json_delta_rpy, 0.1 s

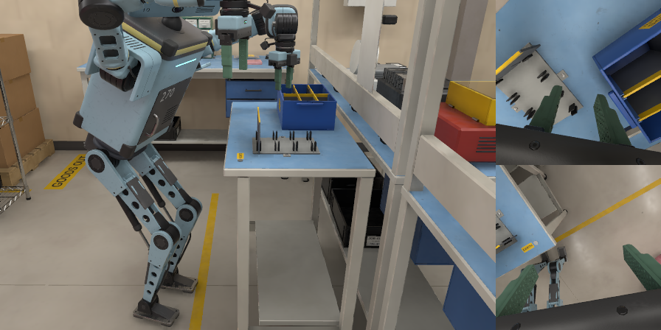R 484 -398 1177, 1 0 -100, 0 -100 0, 110. L 505 76 1040, 0 0 -100, 53 85 0, 42. Base. Camera 793 -1332 1348, -26 88 -40, 96 29 1

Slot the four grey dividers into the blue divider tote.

{"left": {"position": {"x": -7.4, "y": -24.8, "z": -0.1}, "rotation": {"roll": 0.0, "pitch": -0.5, "yaw": -6.5}}}
